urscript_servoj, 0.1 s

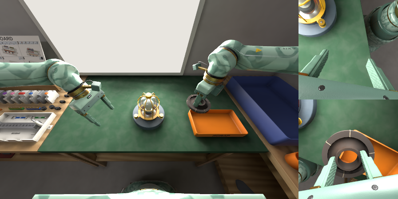R joints 117 50 -111 112 -111 95 -9, 463 -236 174, 1 -1 -100, 64 -77 1, 49. L joints 123 57 -125 118 -80 69 -85, 398 195 155, -16 -40 -90, -93 37 0, 80. Torso joints 294. Base. Head 0 49. Camera 162 0 526, 66 0 -75, 0 -100 0
servoj([2.0458, 0.8749, -1.9388, 1.9579, -1.9385, 1.6558, -0.1578]) # right
rq_move(141) # right
servoj([2.1385, 0.9982, -2.1747, 2.0658, -1.3910, 1.2009, -1.4816]) # left
rq_move(69) # left
set_torso([0.294])
set_base([0.000, 0.000, 0.0000])
set_head([-0.0012, 0.8509])

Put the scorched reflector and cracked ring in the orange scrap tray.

servoj([2.0391, 1.0149, -1.9907, 1.9942, -1.9857, 1.6367, -0.2461]) # right
rq_move(164) # right
